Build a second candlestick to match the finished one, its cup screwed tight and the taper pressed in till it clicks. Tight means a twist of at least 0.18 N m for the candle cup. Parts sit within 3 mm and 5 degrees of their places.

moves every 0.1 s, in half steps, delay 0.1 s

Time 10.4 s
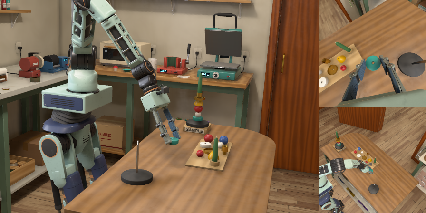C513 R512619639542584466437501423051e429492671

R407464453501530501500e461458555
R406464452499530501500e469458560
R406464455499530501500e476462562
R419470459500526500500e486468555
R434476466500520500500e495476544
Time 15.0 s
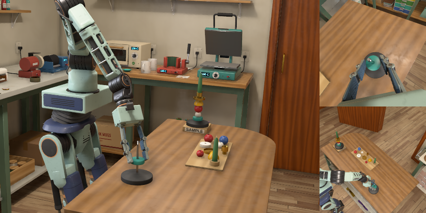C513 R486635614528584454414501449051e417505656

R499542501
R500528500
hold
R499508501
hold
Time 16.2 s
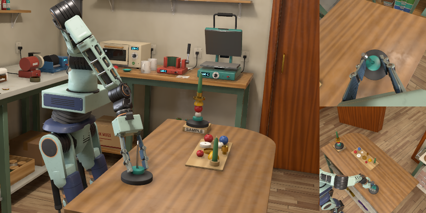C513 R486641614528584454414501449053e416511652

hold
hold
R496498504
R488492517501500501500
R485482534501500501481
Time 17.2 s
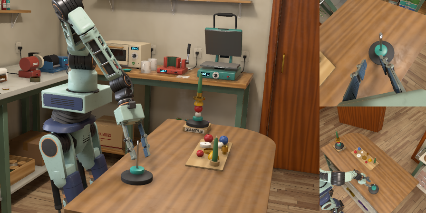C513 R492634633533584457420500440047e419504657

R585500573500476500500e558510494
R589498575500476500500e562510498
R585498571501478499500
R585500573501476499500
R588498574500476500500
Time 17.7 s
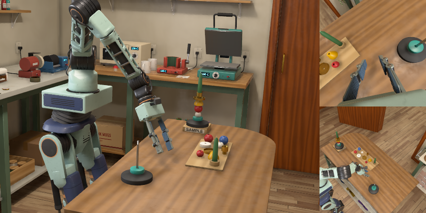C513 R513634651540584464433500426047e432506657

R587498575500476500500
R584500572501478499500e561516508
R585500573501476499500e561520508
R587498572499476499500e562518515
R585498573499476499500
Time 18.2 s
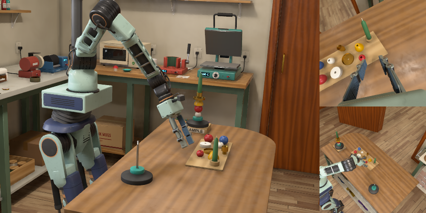C513 R539634673548584474453500412047e454511661

R584498572501478499500
R584500572501478499500
R584500572500476500500e558520528
R581498572499476499500e555522528
R578498569500478497500e552520531
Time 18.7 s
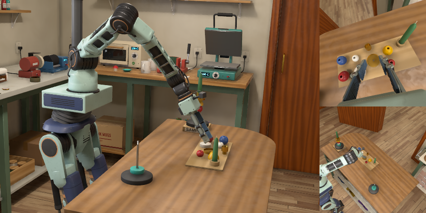C513 R562633692553584485473500404047e471515670

R567498558501482499500e543518528
R553498543500486500500e532516522
R535498530500490500500
R520500517500494497500
hold
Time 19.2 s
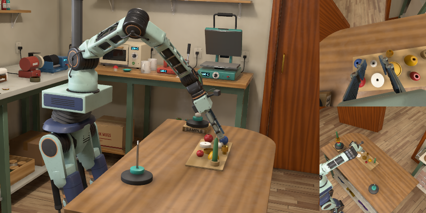C513 R574633703554584491484500401047e479519675

R501500501
hold
hold
hold
R500514500
R500530500
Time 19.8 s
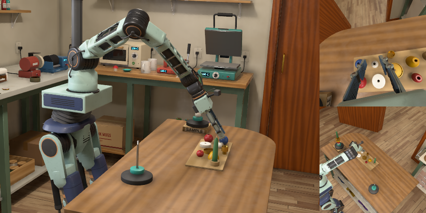C513 R575634703555583492485500401047e480520675

R500544500
R500548500
R500540500
R499528501
R499512501
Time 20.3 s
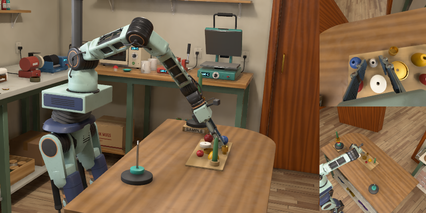C513 R575645704555583492485500401047e483528674

hold
hold
R500500500500500500460
R500500500500500500460
R500500500500500500460
R500500500500500500460
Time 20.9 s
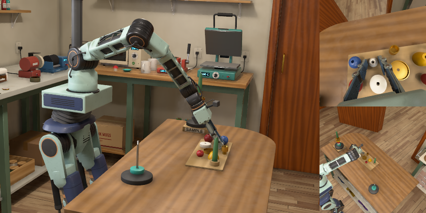C513 R575645704555583492485500401030e483528673

hold
hold
hold
hold
R500486500e494490500
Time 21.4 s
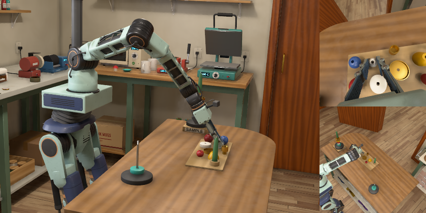C513 R575645704555583492485500401029e483528673

R500468500e489476503
R494444494e479454507
R486430486501502501500e466440505
R462438464501510501500e455440496
R440458447500518500500e445448486
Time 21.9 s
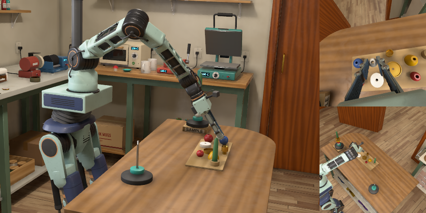C513 R570631700554583490481500402029e476516674

R429472435500520500500e442458481
R422480431499522501500e439462481
R423482432500522500500
R423480430500522500500
R422480428500522503500
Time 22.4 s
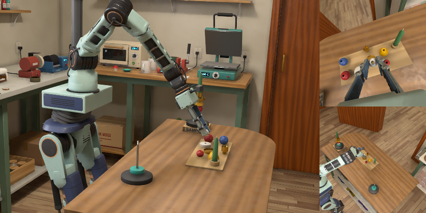C513 R552625684552583480464501407029e462507669

R422482431500522503500e436466495
R422482431500522500500
R422480428500522500500
R422480431500522500500
R423482432499522501500
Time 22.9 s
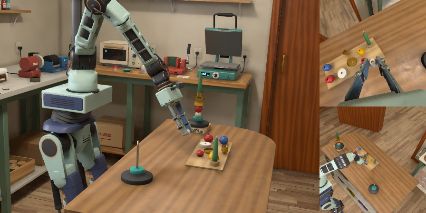C513 R528620663547583470445501417029e441495669

R422482428499522501500
R422480431500520500500e443472519
R423480432500520500500e445474520
R422482431500522500500e453476526
R423482432499522501500e461476532
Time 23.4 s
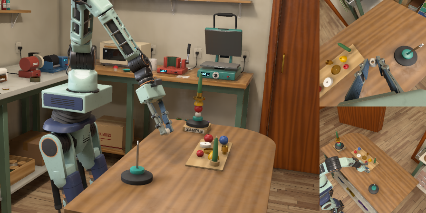C513 R507614644540583461429501430029e426487675

R422480431499522501500e466476533
R422480431500522500500e470478532
R427482434500520500500e475482529
R434484441499518501500e483486525
R448488455499514501500
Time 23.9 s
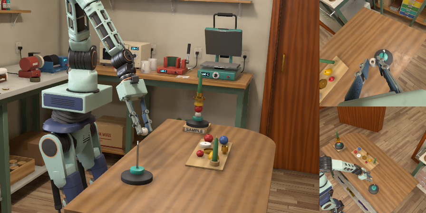C513 R487609627532583454417501444029e418482684

R464492468499510501500
R478494480500506500500
R490498490500504500500
hold
R501500501
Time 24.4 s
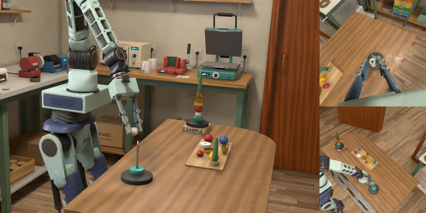C513 R481608622529583452414500449029e417481685

hold
hold
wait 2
R503502492
R509504483
R516508473
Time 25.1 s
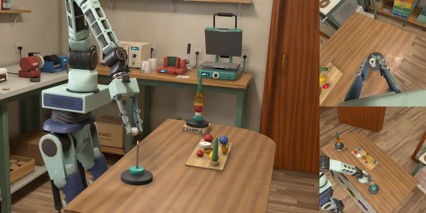C513 R482608621529583452414500449029e417482684

R519508471
R516506476
R510502485
hold
R500500497
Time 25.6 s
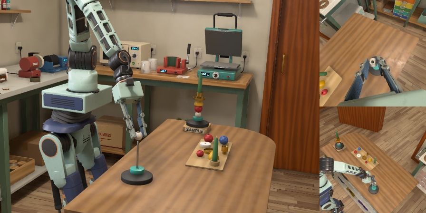C513 R486610615529583452414500449029e419485679

hold
hold
hold
R500502500
R500506500
R500508500
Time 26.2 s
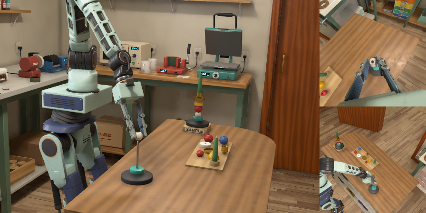C513 R486610615529583452414501449029e419485679

R500510500
R500510500
R500508500
R500508500
R501508501
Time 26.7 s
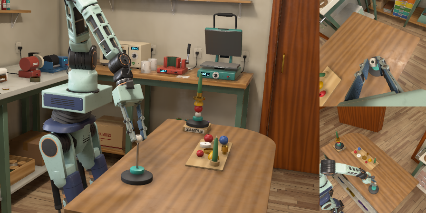C513 R486613615529583452414500449029e418487676

hold
hold
hold
R500516500
R500536500
R500560500
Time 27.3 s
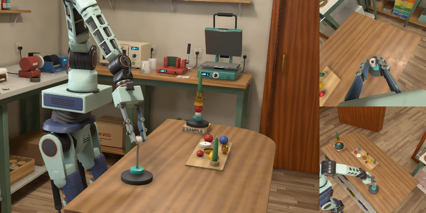C513 R486616615529583452414500449029e417490671

R499576501e479570423
R500580500e480578425
R500572500e487572438
R500552503e494552459
R499534501e496534476
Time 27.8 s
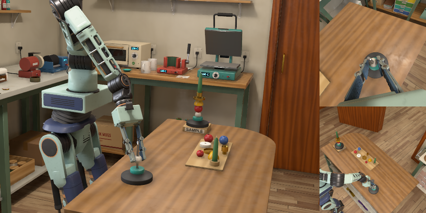C513 R486635615529583452414500449029e414508654

R499516501e497518489
Re497506497
hold
hold
R500500500500500500500
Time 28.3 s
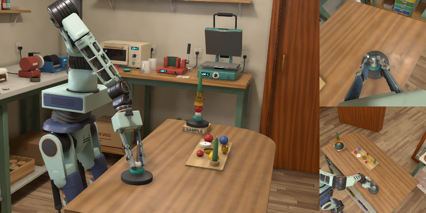C513 R486637615529583452414501449029e413510653

hold
hold
hold
R500500500500500500515
hold
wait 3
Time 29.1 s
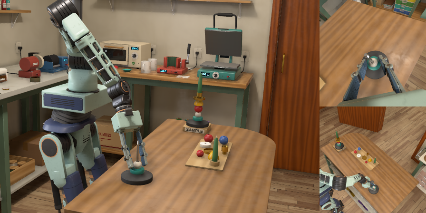C513 R486637615529583452414501449044e413510653

R496496507501500501500
R488488520501500501513
R484476541
R486464558500496500500
R512472572500484500500
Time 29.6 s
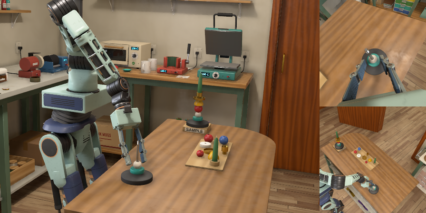C513 R483633621529583452414500448057e411503658

R543488578501470501500
R562498582501464501500e524498499
R568500585500462500500e528506492
R569502583500462500500e534508492
R569504583501462501500e541508494
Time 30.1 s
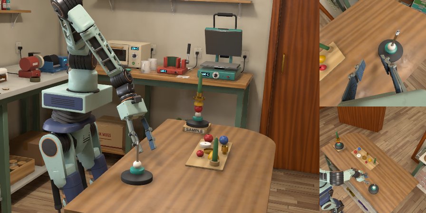C513 R496630643541583463433500426057e418502658

R568502582501464501500
R569502583500464500500
R568502582501464499500
R568502582503464500500
R569502583501462501500
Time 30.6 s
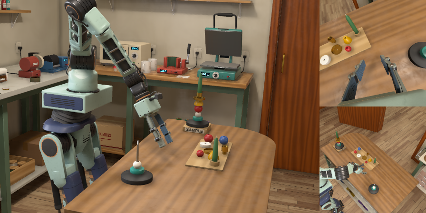C513 R515631665550584479462499408057e433504659

R569502583500462500500
R567502583500462500500
R567502583501464499500
R567502583501464499500
R567502583501462501500
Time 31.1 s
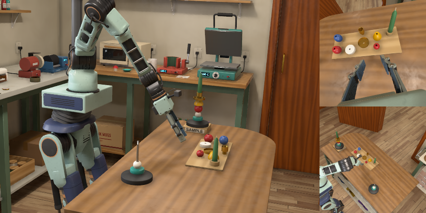C513 R533632688554584497495500400057e451505664

R567502583501464501500
R567502583500464500500
R567502583500464500500
R564502577500466500500
R556500569500468500500
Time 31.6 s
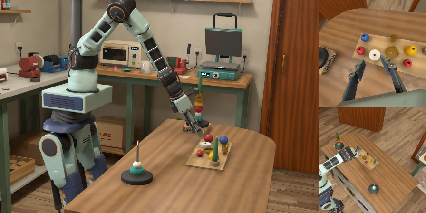C513 R552633710551585516530500404057e470504680

R549500559500474500500
R535500542500482500500
R519500526500488500500
R508500511
R503500503
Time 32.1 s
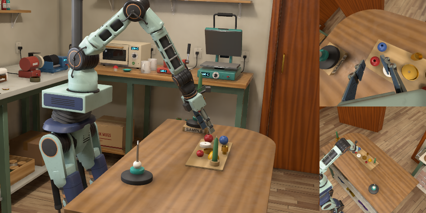C513 R561633722547585525547500412057e479504692

hold
hold
hold
R504514496
R509530494
R510544496
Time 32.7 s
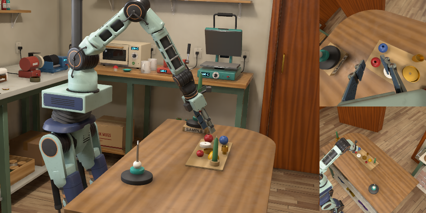C513 R562634722547585525547500412057e479505691

R507548499
R501540499
R500528500
hold
hold
